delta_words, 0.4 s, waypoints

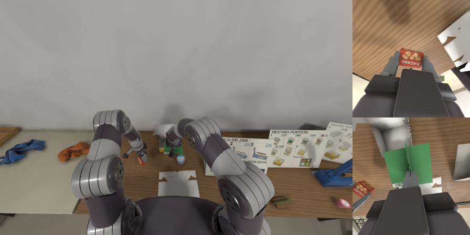R -15 703 445, 0 96 27, 100 -1 3, 1. L -230 758 398, 4 100 -3, 64 -5 -77, 61. Base. Camera 1675, 0 69 72, 100 0 0

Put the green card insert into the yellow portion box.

R left 43 down 21 away 79 tipaway 3 tipleft 1 close 1 L right 0 ccw 15 tipleft 2 close 5 B500500500
